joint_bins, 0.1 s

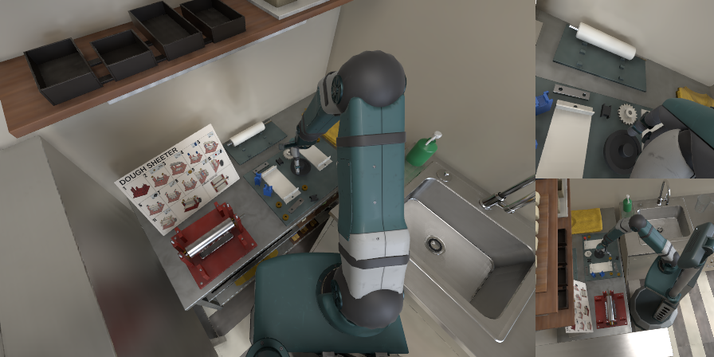R joints -7 41 111 8 0, 556 72 223, -29 -4 -96, 95 11 -29, 72, tips 15 -12 123, 16 106 123, 6 43 74. Torso joints 884. Base. Camera 11 174 971, 53 1 -85, 1 -100 0

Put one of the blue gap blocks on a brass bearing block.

128 128 128 128 128 191 128 128 128 128 128 128 128 128 128 128 140 128 133
